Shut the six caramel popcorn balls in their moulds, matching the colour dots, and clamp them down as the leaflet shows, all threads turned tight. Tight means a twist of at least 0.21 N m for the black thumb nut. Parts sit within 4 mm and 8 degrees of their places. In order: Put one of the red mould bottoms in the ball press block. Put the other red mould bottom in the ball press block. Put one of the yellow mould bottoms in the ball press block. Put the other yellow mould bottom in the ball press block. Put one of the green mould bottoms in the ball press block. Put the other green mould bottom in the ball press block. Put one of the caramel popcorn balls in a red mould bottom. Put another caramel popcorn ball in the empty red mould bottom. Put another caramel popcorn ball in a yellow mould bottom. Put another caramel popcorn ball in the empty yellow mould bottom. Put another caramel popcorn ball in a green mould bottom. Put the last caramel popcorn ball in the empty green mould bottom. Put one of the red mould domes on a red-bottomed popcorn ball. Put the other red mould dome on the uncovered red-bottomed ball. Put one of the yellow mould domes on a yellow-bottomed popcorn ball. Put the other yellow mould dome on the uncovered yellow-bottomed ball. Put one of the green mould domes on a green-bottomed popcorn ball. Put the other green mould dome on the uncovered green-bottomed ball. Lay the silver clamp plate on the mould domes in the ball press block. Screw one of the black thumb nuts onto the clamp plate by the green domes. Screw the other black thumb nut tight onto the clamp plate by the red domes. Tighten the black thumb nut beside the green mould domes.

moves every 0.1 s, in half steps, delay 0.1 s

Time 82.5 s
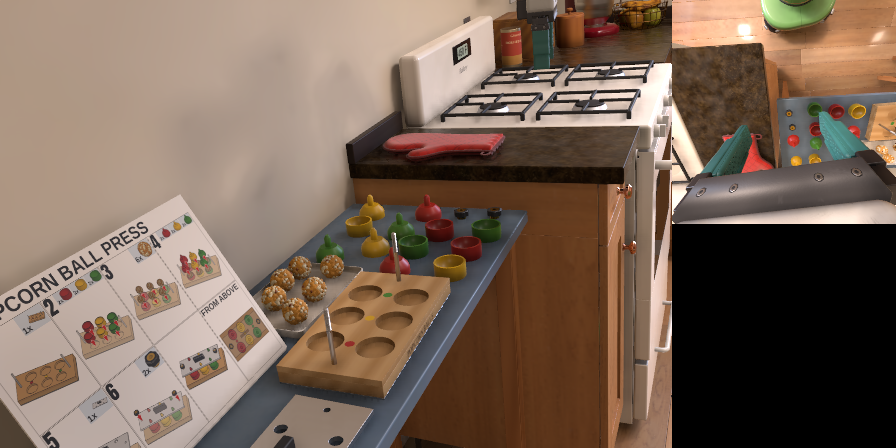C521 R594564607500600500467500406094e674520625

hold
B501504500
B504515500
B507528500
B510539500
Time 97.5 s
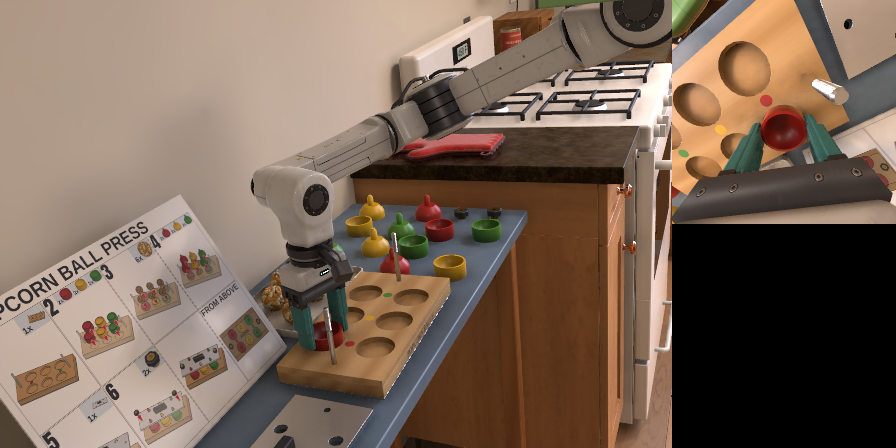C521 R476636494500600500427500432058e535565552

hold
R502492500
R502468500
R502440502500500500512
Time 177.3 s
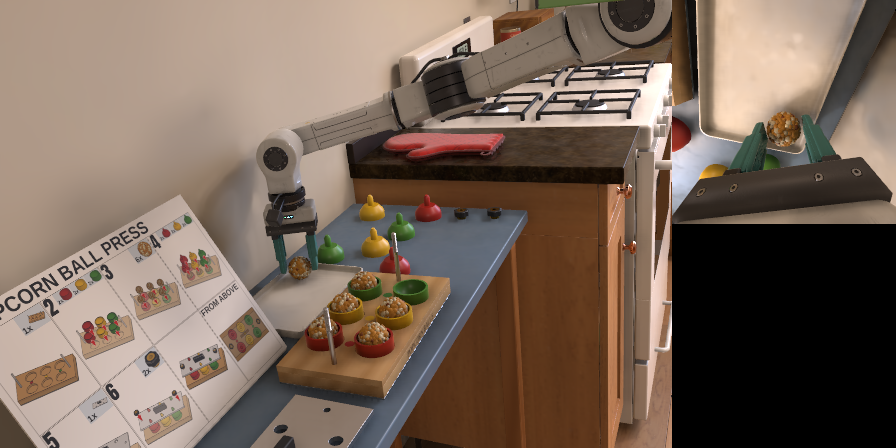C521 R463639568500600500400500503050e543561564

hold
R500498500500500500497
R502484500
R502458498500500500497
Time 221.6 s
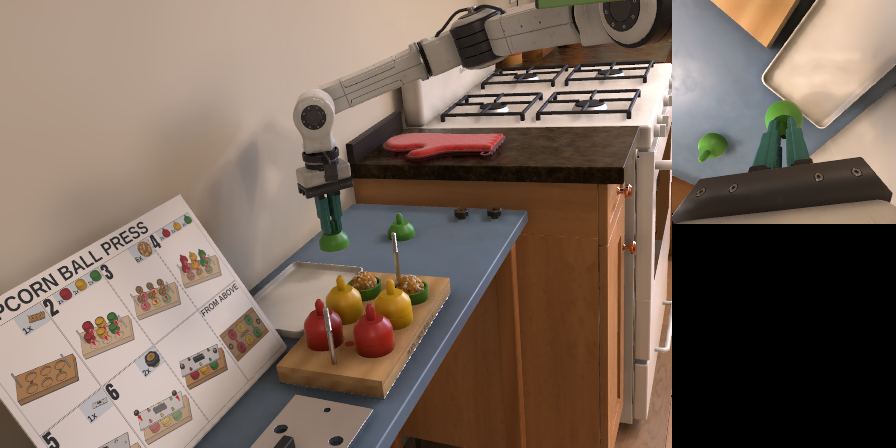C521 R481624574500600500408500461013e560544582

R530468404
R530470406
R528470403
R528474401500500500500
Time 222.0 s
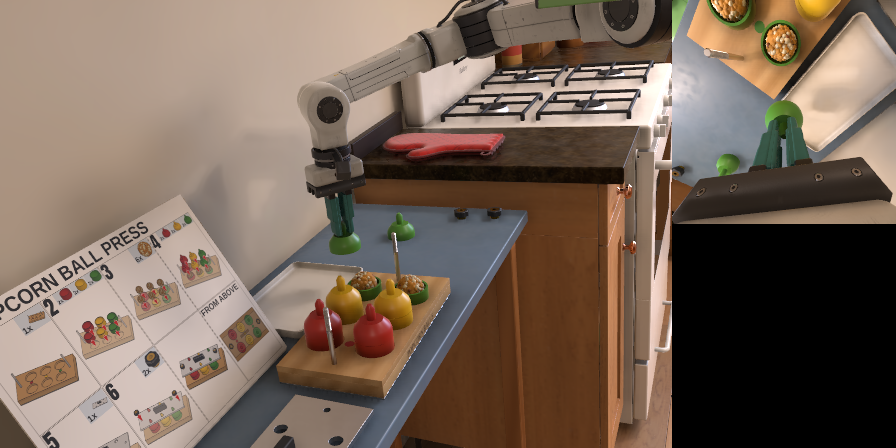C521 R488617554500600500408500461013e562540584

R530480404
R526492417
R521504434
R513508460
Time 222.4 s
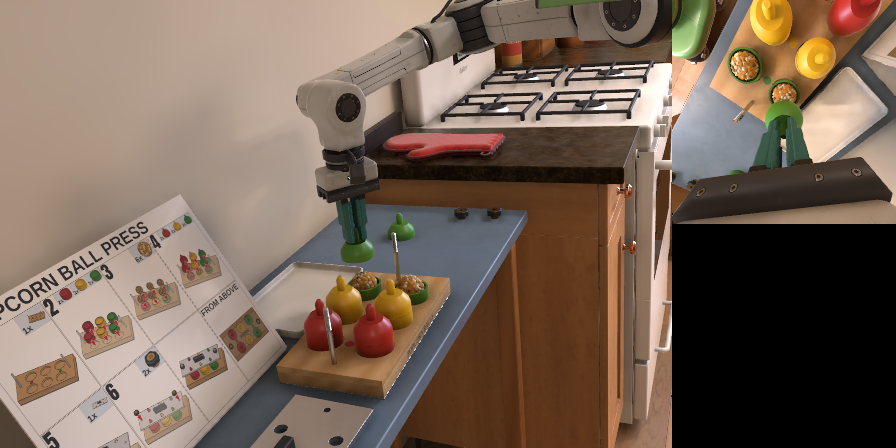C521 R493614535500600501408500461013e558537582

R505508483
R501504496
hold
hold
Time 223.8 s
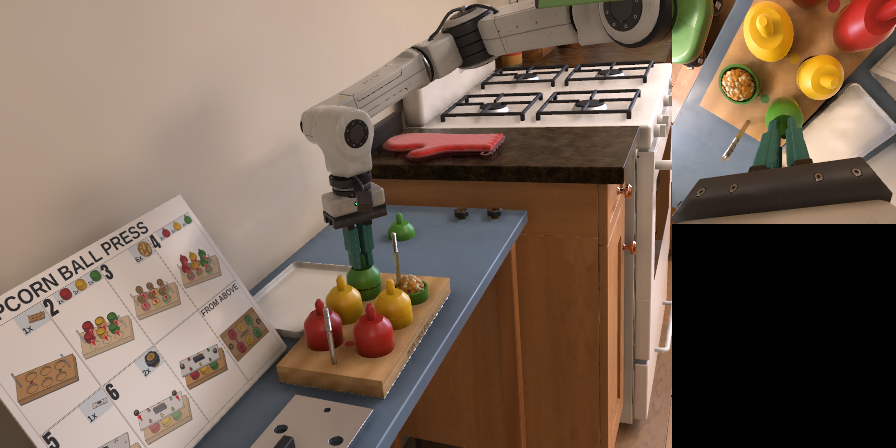C521 R494624530500600499408499461013e556543580

R500500500
hold
hold
hold
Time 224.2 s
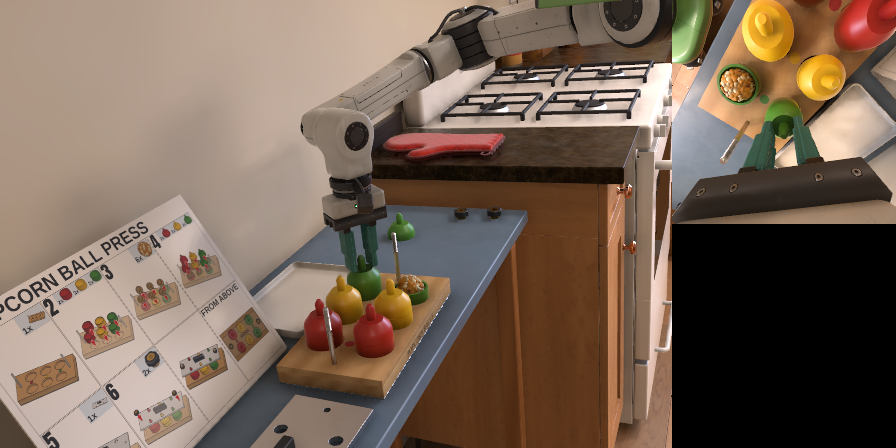C521 R494625530500600499408499461028e556543580

hold
R501470504
R504444515500500500508e512472512
R514452549e537476524
R525480583e561486534
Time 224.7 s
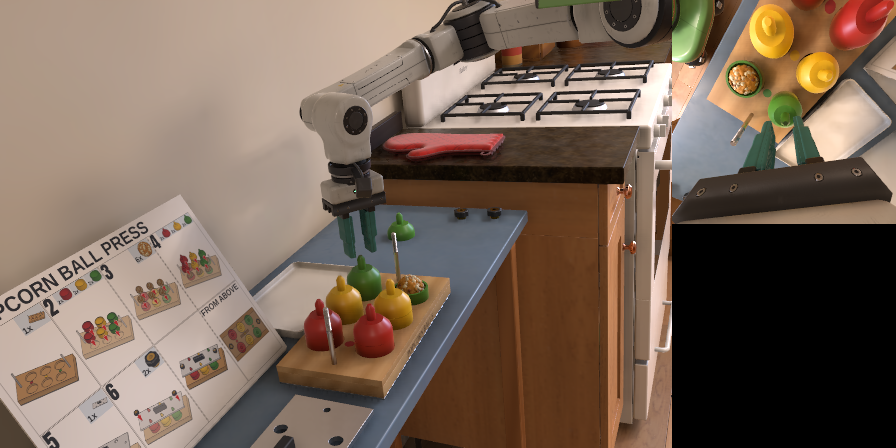C521 R494617533499600499408499461028e558540581

R528496604e568492533
R529502606e568494529
R529502606e567498525
R529504608502500500500
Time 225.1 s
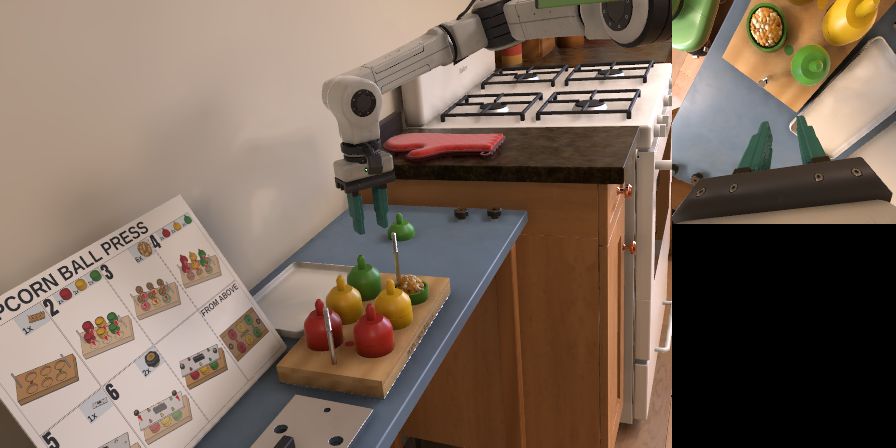C521 R501616554500600499408499461036e572538588

R529504608
R529504608
R529504608
R529508606
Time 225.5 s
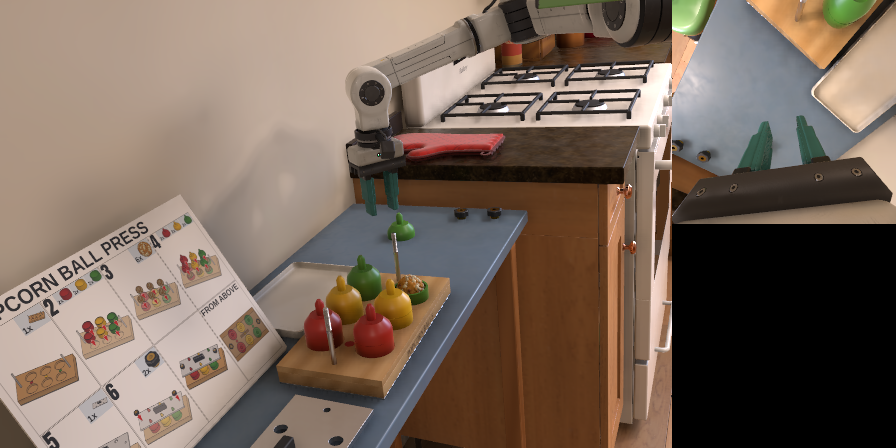C521 R507617577499600500408499461036e585537592

R529516606
R528526602
R524536589
R519544570
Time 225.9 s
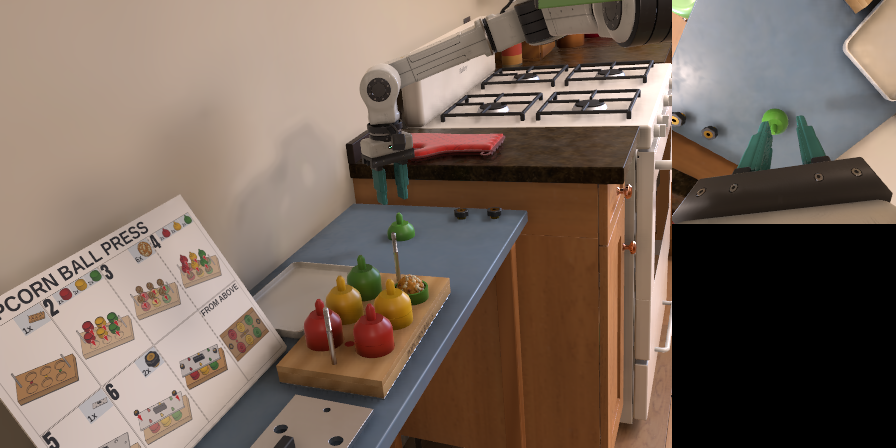C521 R513622600500600500408499461036e592539593

R511534542
R505520519
R501508506502500498500
hold
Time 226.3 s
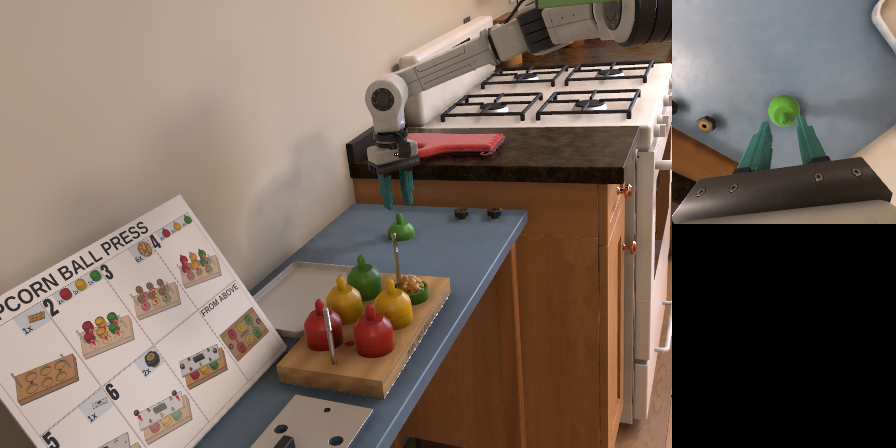C521 R515628608500600500408499461036e593543593

R500500500
hold
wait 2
R500514500
R500528500
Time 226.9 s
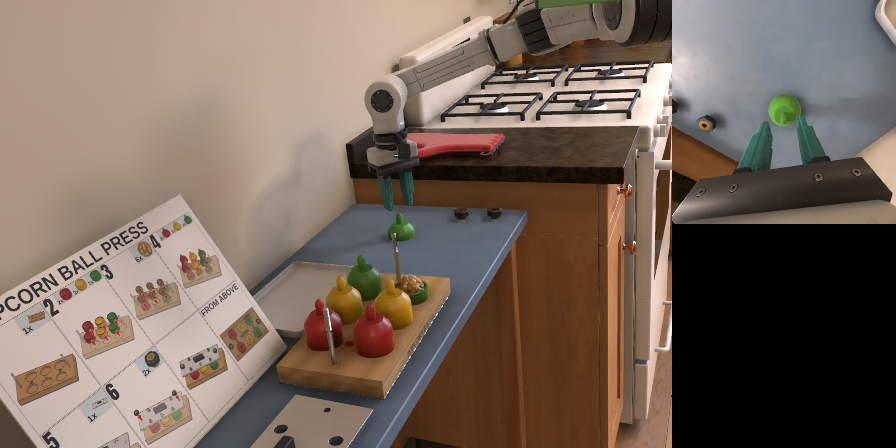C521 R515628608500600500408500461036e592543592

R500536498498500502500
R498532498498500502464
R500524500
R500514500
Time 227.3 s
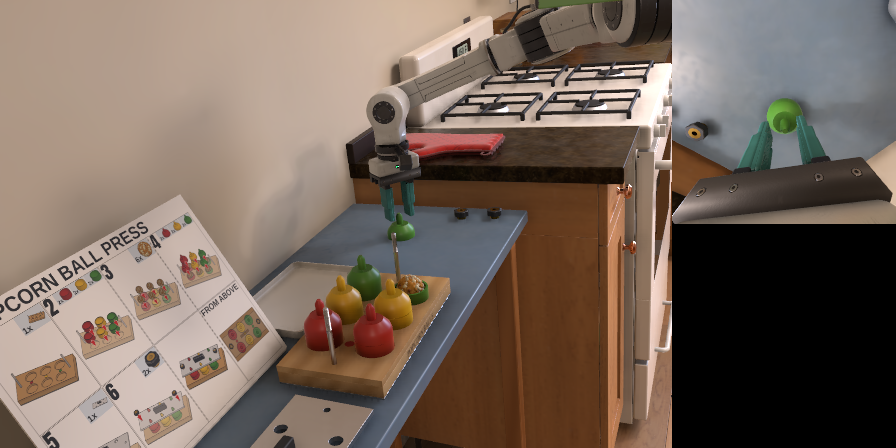C521 R515635608500600499408499461036e591548591

R500508500
hold
hold
hold
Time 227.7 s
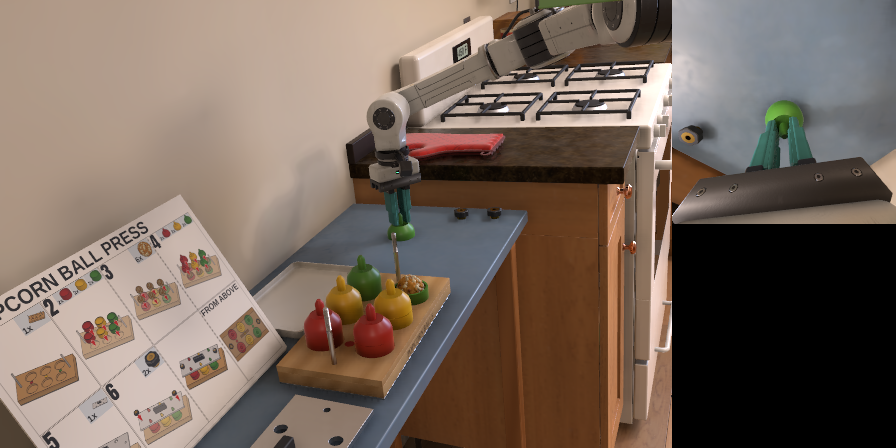C521 R515637608500600499408499461014e591549591

hold
hold
R500468498
R500438490
R500422465
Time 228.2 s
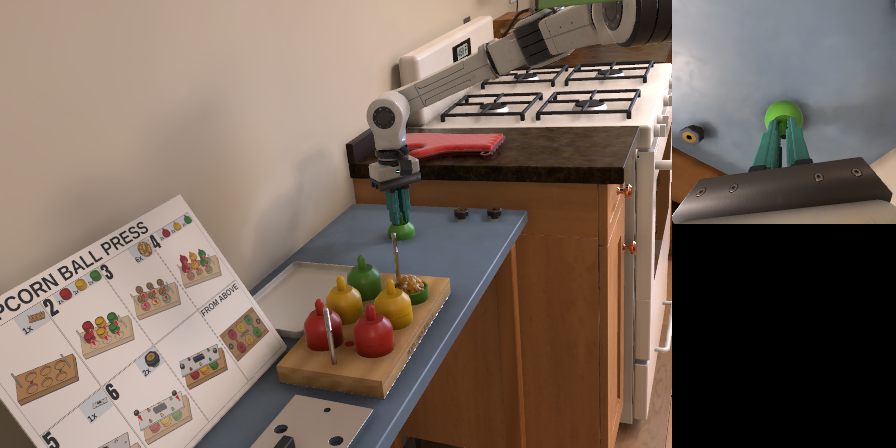C521 R515635608500600499408499461013e591547591

R500424439e517458509
R499436417e513464506
R500452403e501468504
R499460394e496476501
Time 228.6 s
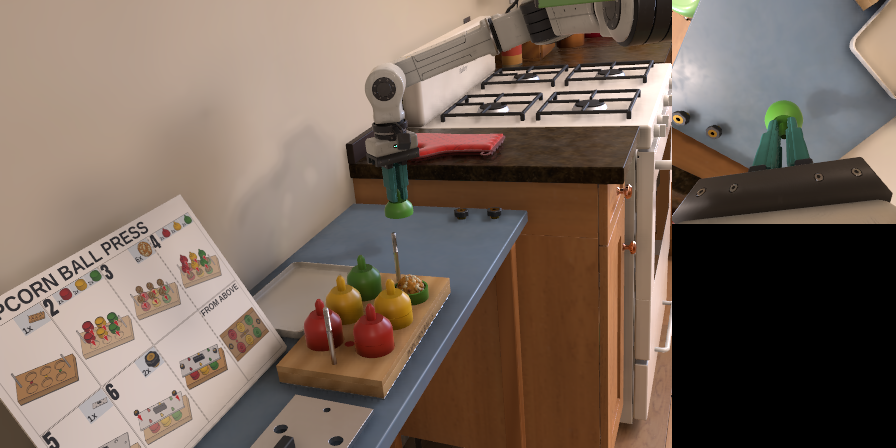C521 R515620596499600500408499461013e595538593

R499458392
R497458392
R497462394
R499460396500500500500
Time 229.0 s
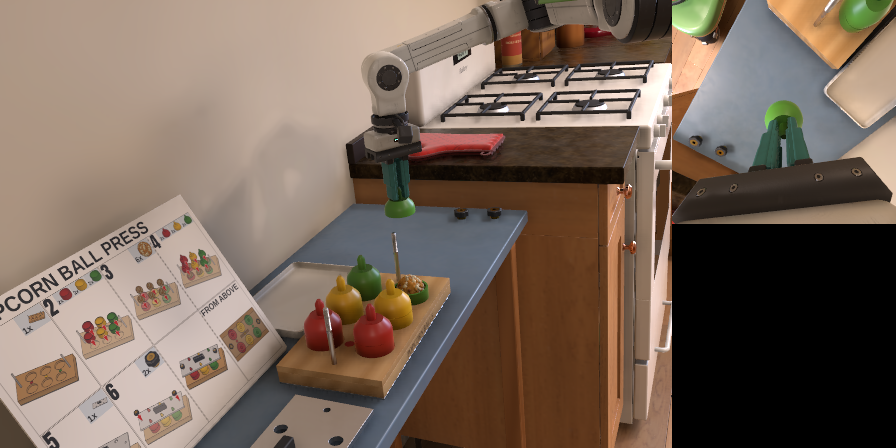C521 R514611573500600500408500461013e592533594

R499458394
R499458396
R497460394
R499468392
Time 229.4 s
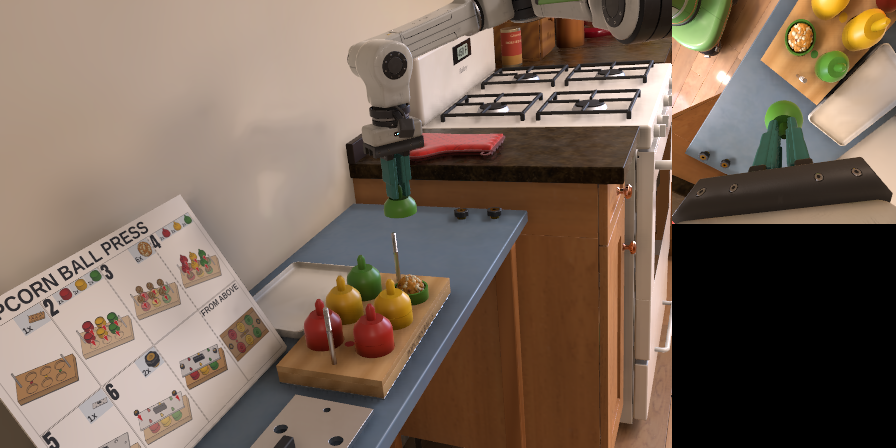C521 R514602551499600500408500461013e584527592

R499480394
R497514404
R497550418
R500576447e457554479
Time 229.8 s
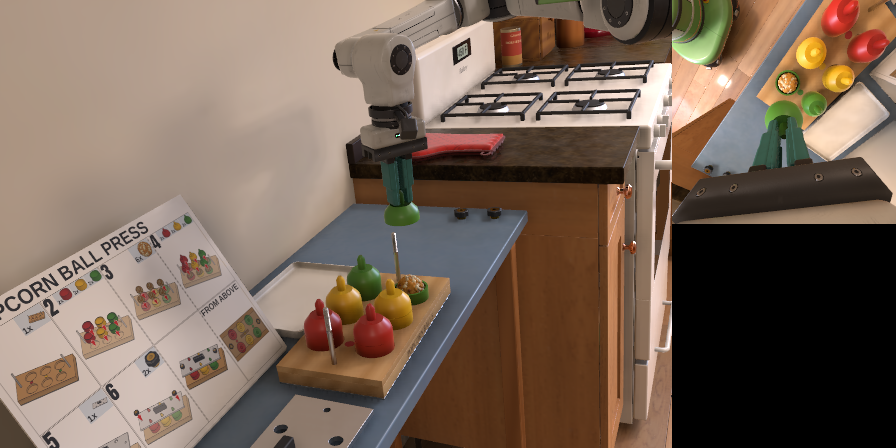C521 R513599529500600500408500461013e569526588

R500580474500500500500e480558489
R501558492
R500528498
R500512500
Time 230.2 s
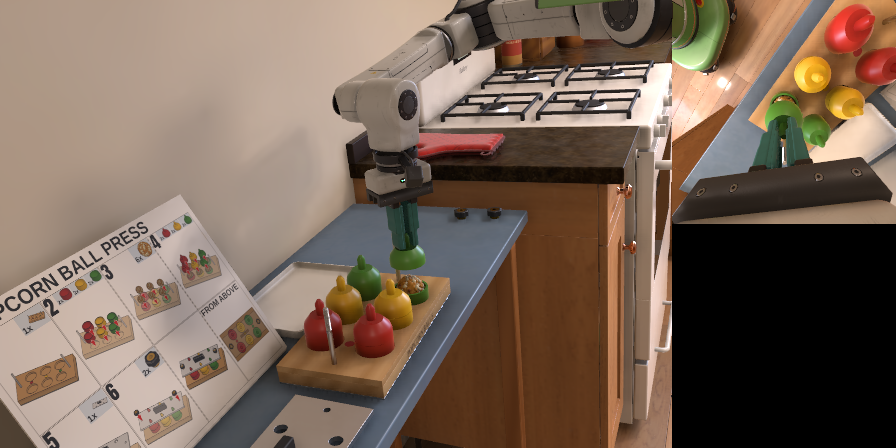C521 R513614521500600500408500461013e563536585

hold
hold
hold
hold
R500512502
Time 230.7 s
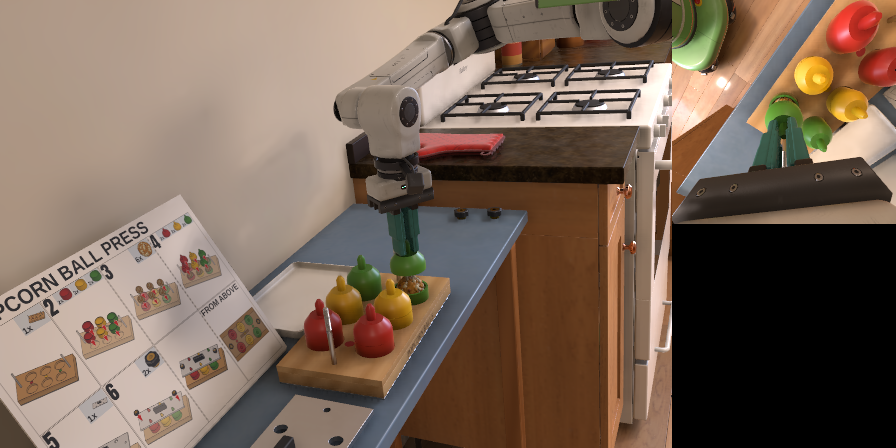C521 R513616521500600500408500461013e563537584

R500526500
R500532500
R500530498
R500526500
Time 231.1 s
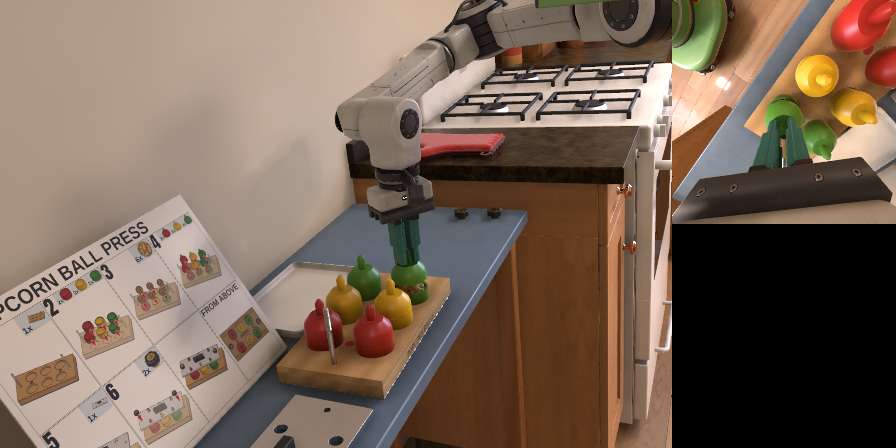C521 R513621522500600500408500461013e562540584

R500520500500500500515
R500510500
hold
hold
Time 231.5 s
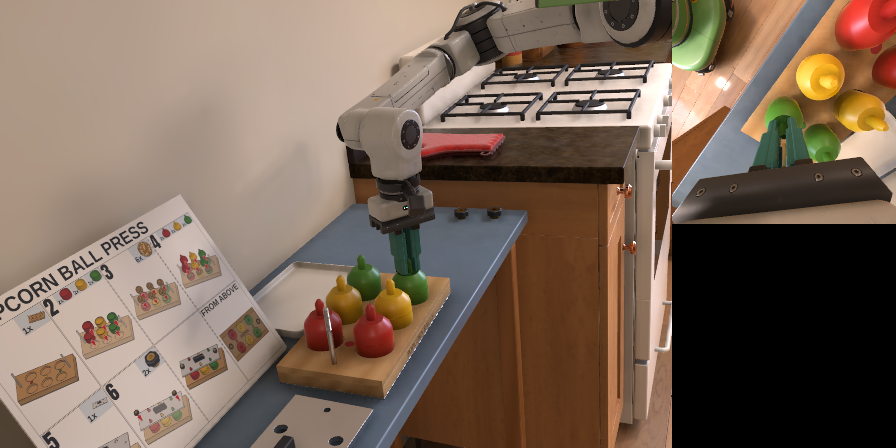C521 R513625522500600500408500461013e562542584

hold
hold
hold
hold
R500470498500500500540
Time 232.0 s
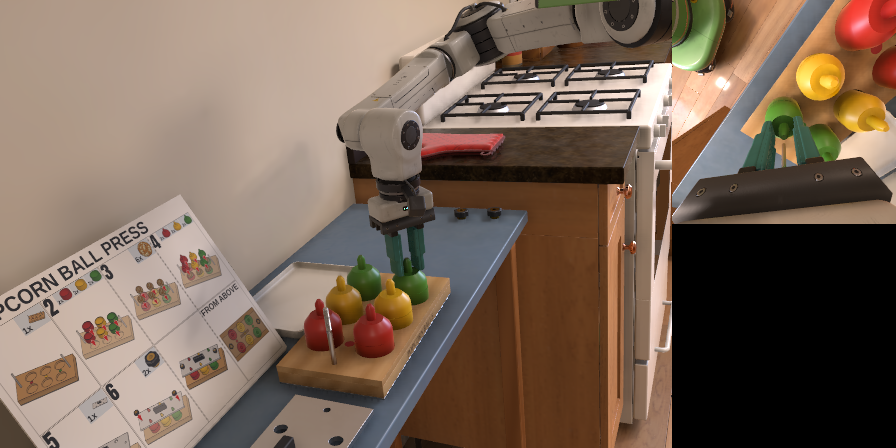C521 R513625522500600500408500461028e562542583

R497440491500500500540
R483430469500494500540
R469440440500486500540
R457462418500482500540
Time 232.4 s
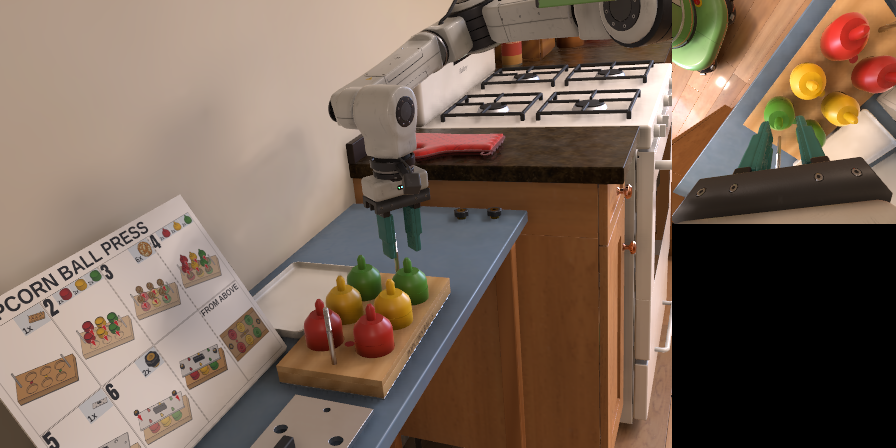C521 R510613517500600500409500458039e559537583

R451484405500480500540
R447496400500480500540e413514427
R449496401500480500532
R449494403500482500500
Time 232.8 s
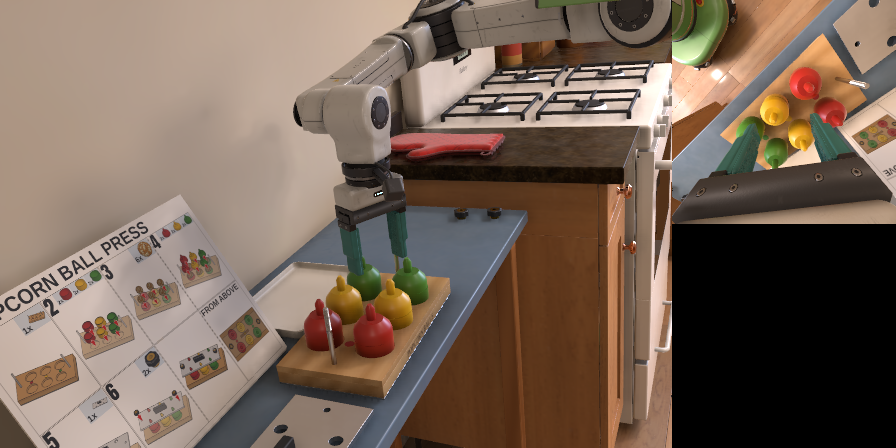C521 R499610497500600500416500445075e541536570

R449494403500482500500
R447496400500480500500
R447496400500480502500
R449496401498480502500
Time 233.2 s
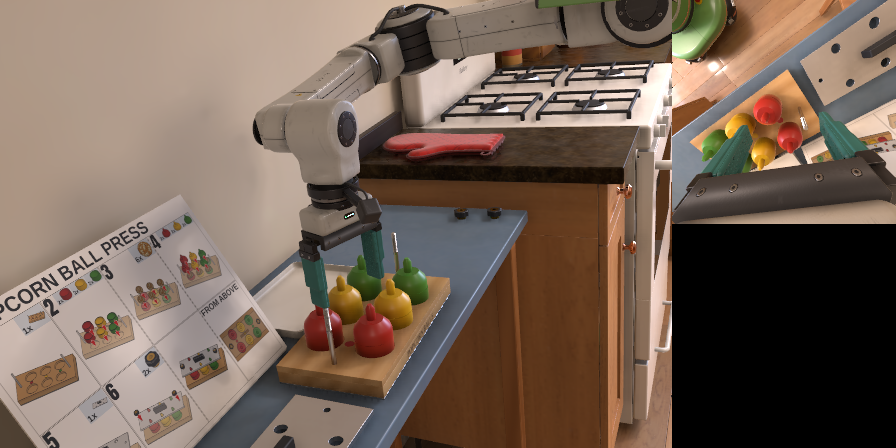C521 R488609476501600501425501434094e525536551

R449496403498480502500
R447500402500480502500
R449508403500482502500
R450524407500482502500
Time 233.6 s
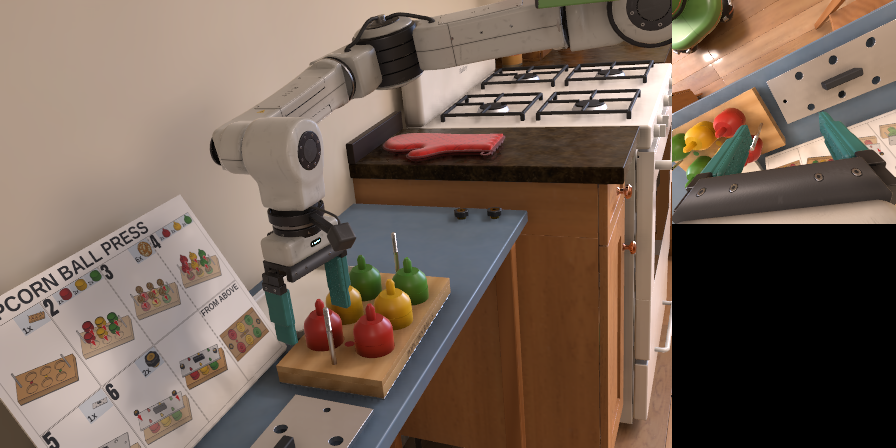C521 R477609455500600500436501423094e515537530

R454542411500480502500
R456560420500480502500
R461572429500480502500
R469576442500482502500
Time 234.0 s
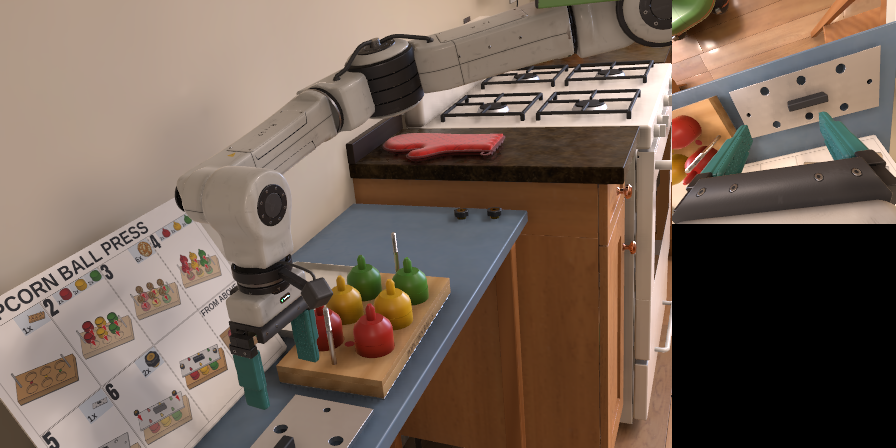C521 R467619436500600500447501415094e511542506

R477572458500486502500
R484550475
R492528489500498502500
R496510497
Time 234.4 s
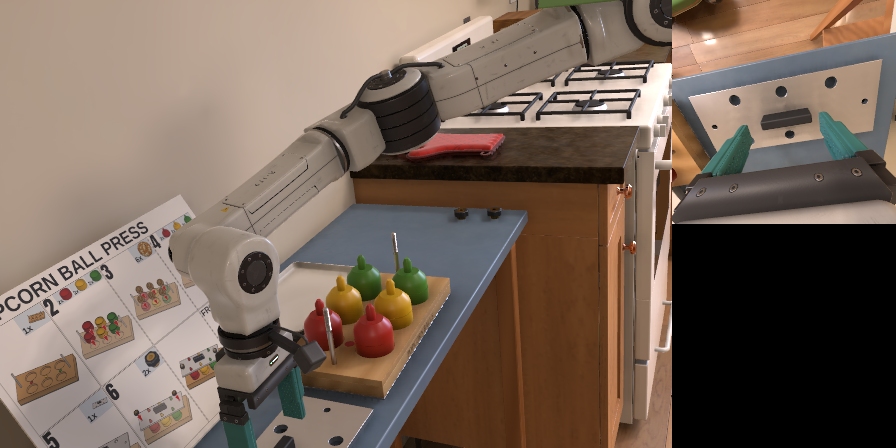C521 R462632428500600500455500411094e514550489

R498504500
hold
hold
hold
R497514504
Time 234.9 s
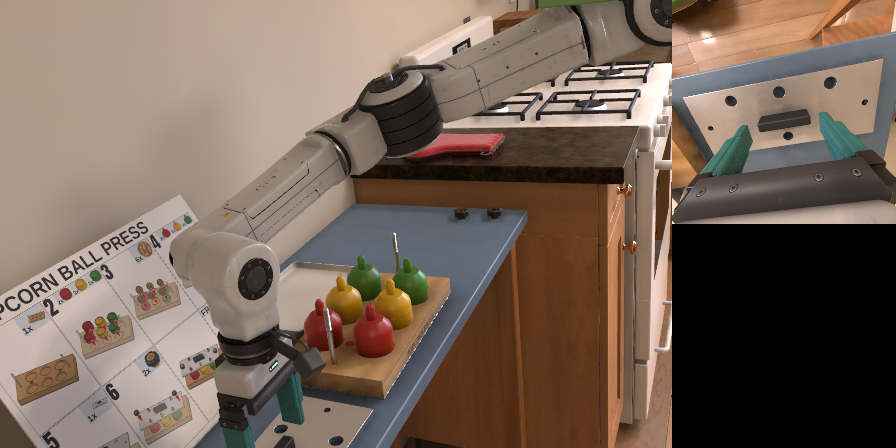C521 R462633428500600500455500411094e514551488

R495530503
R496538501
R498534500498500500460
R500526500498500500460
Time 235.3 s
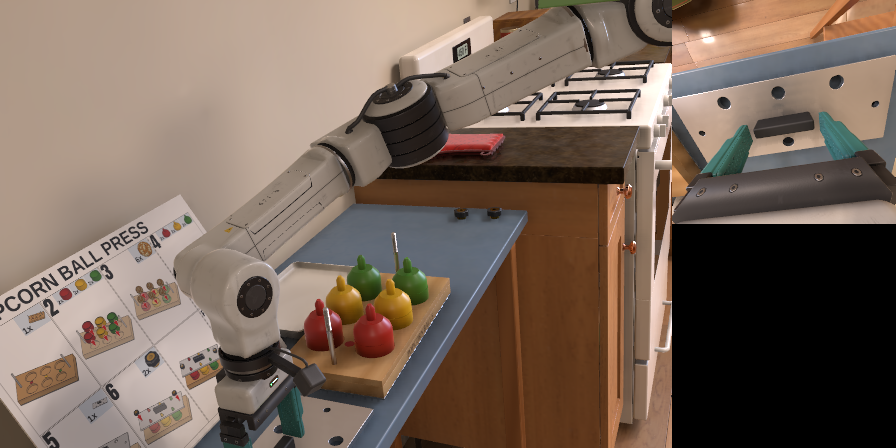C521 R461639428500600500455500411094e515554485

R502518500500500500460
R500508500
R500502500500500500460
R500500500500500500460
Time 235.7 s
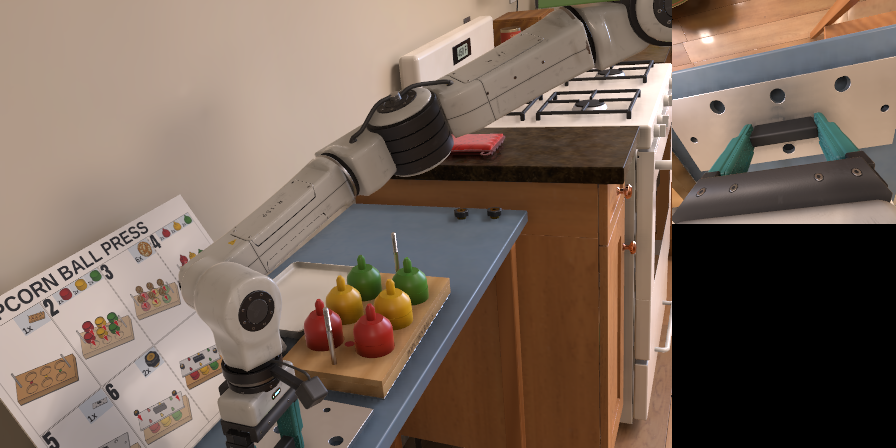C521 R461642428500600500455500411080e516556484

R500500500500500500490
R500500500500500500490
R500500500500500500490
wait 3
R500468500
R502436502
R501400506
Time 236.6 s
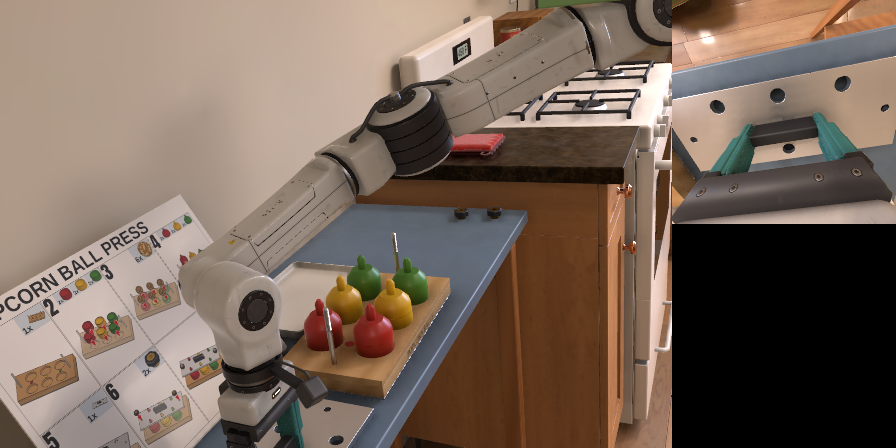C521 R461641428500600500455500411080e516556485

R504384513
R509380522
R515384535500498500500
R520396552
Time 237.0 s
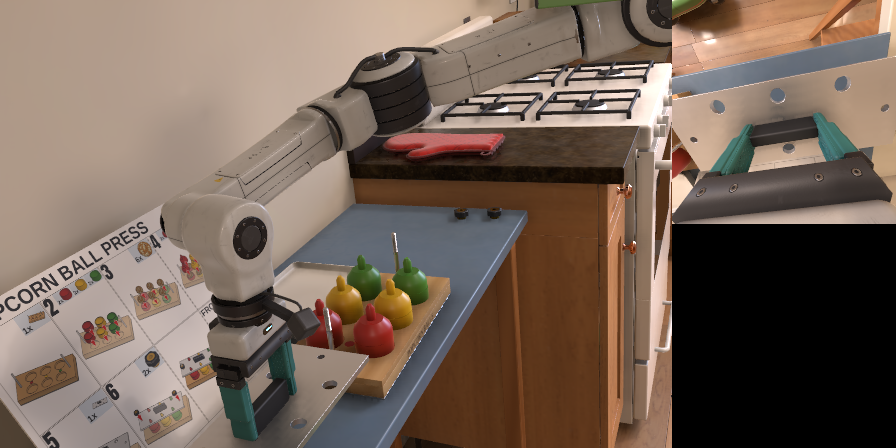C521 R462619431500600500455500411080e512544495

R526406565e497456591
R533424580
R538442591
R542460600
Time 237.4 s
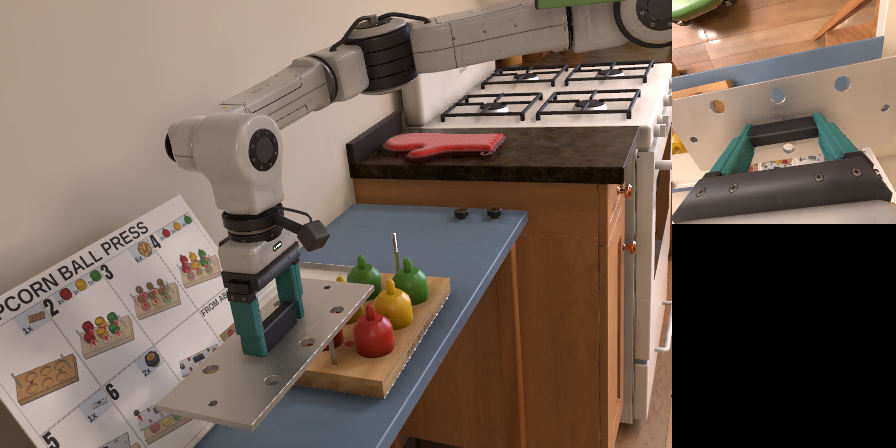C521 R468601444500600500456500410080e511534515

R544476604500498498500
R543488606
R543496606
R543498606500500500500
